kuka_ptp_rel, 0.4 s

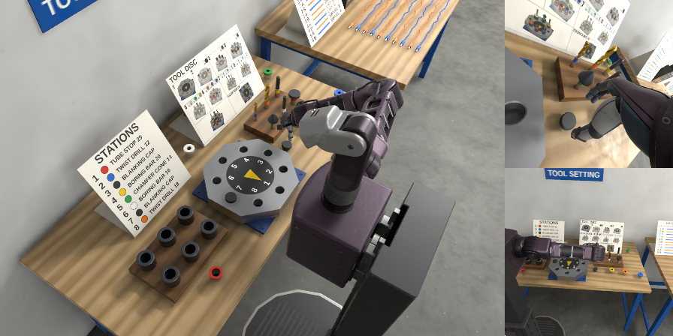R joints 24 85 -58 104 31 -51 92, 397 -474 883, 0 0 -100, 73 -68 0, 59, tips 13 4 105, 20 75 105, 5 75 105, -8 34 55, -18 33 50. Torso joints 734. Base. Camera -47 472 1997, 33 -52 -79, -84 -54 1

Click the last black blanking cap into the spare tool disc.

PTP_REL {A1 -1.62, A2 -6.42, A3 -0.36, A4 -6.18, A5 -3.57, A6 -2.55, A7 5.98}
GRIP(58.7)
